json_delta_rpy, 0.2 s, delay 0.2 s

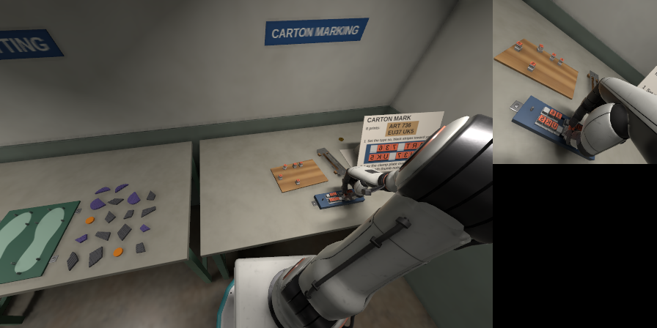R 424 -316 68, -1 0 -100, 100 7 -1, 0, tips 21 51 176, 23 80 178, 9 64 89, -15 61 79, -31 60 72. Base. Camera 20 151 729, 67 -3 -74, -5 -100 0

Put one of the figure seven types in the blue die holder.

{"arm": {"position": {"x": 0.0, "y": -1.4, "z": -3.4}, "rotation": {"roll": -0.2, "pitch": 0.1, "yaw": 0.2}}}
